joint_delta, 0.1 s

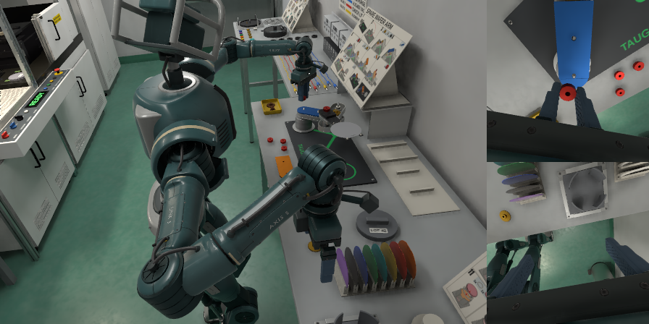R joints 99 99 -75 120 102 -111 24, 284 -445 263, 1 0 -100, -1 -100 0, 110. L joints 84 68 -82 87 -92 92 148, 476 430 143, 0 0 -100, -77 -63 0, 23. Torso joints 439. Base. Camera 137 -890 837, 4 80 -60, 99 -11 -9

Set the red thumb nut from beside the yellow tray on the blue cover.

L498487504511500499594487 B500500500
